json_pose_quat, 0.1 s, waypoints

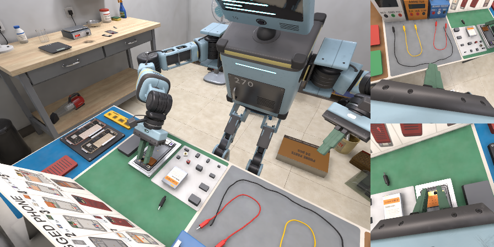R 676 -185 898, 52 -1 -86, -1 -100 0, 23. L 457 305 1042, 58 -27 -77, -43 -90 -1, 0. Base. Camera 984 209 1452, -63 -44 -64, -57 82 0
{"right": {"position": [0.676, -0.185, 0.898], "rotation": [0.003, 0.963, -0.005, 0.268], "gripper": 0.023}, "left": {"position": [0.457, 0.305, 1.042], "rotation": [0.073, 0.917, -0.211, 0.331], "gripper": 0.000}, "base": [0.000, 0.000, 0.000]}

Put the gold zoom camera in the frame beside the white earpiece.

{"right": {"position": [0.680, -0.184, 0.894], "rotation": [0.003, 0.963, -0.005, 0.269], "gripper": 0.019}, "left": {"rotation": [0.074, 0.917, -0.212, 0.331]}, "base": [0.001, 0.000, 0.000]}
